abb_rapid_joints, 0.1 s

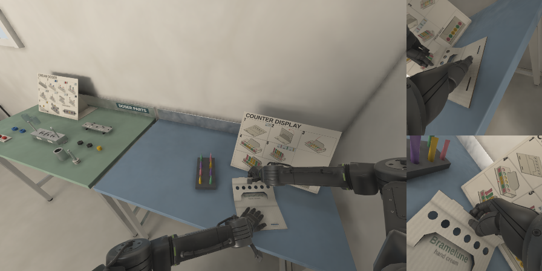R joints 70 64 -111 100 24 -42 89, 500 -341 50, -1 1 -100, 98 -20 -1, 0, tips 19 44 99, 25 53 104, 9 54 103, -8 34 55, -18 33 50. L joints 37 -11 -93 71 15 -50 39, 323 -247 -9, 0 0 -100, -54 84 -1, 25, tips 46 -87 62, 22 -121 81, 5 -129 86, -15 -122 82, -33 -103 71. Torso joints 860. Base. Camera 135 -18 690, 74 -17 -65, -22 -98 0
T_ROB_R: MoveAbsJ [70.4,63.7,-111.4,99.8,24.2,-41.6,88.8], vmax, fine, tool0;
T_ROB_R: g_MoveTo 0.0;
T_ROB_R: Set_thumb [18.5,44.1,99.0];
T_ROB_R: Set_index [25.1,52.6,103.9];
T_ROB_R: Set_middle [9.3,53.7,103.0];
T_ROB_R: Set_ring [-8.5,33.9,55.4];
T_ROB_R: Set_little [-18.1,32.8,50.0];
T_ROB_L: MoveAbsJ [36.9,-10.5,-92.8,71.0,14.9,-50.4,39.3], vmax, fine, tool0;
T_ROB_L: g_MoveTo 24.9;
T_ROB_L: Set_thumb [46.3,-87.3,62.1];
T_ROB_L: Set_index [22.5,-121.0,81.1];
T_ROB_L: Set_middle [5.3,-128.6,85.9];
T_ROB_L: Set_ring [-14.7,-121.9,81.8];
T_ROB_L: Set_little [-33.4,-103.4,71.2];
Set_torso [860.5];
Set_base [0.0,0.0,0.0];

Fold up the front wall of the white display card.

T_ROB_R: MoveAbsJ [60.1,63.3,-107.2,99.6,2.0,-43.3,104.6], vmax, fine, tool0;
T_ROB_R: Set_thumb [18.5,67.5,82.5];
T_ROB_R: Set_index [17.3,33.8,95.2];
T_ROB_R: Set_middle [3.4,33.9,92.1];
T_ROB_R: Set_ring [-8.5,34.0,55.3];
T_ROB_R: Set_little [-17.2,32.7,49.9];
T_ROB_L: MoveAbsJ [37.5,-12.2,-93.0,68.0,18.7,-51.7,37.2], vmax, fine, tool0;
T_ROB_L: g_MoveTo 10.2;
T_ROB_L: Set_index [22.4,-120.5,81.6];
T_ROB_L: Set_middle [7.0,-108.7,102.8];
T_ROB_L: Set_ring [-14.6,-121.9,81.9];
T_ROB_L: Set_little [-33.5,-103.7,71.0];
Set_torso [859.4];
Set_base [-0.1,0.2,0.0];
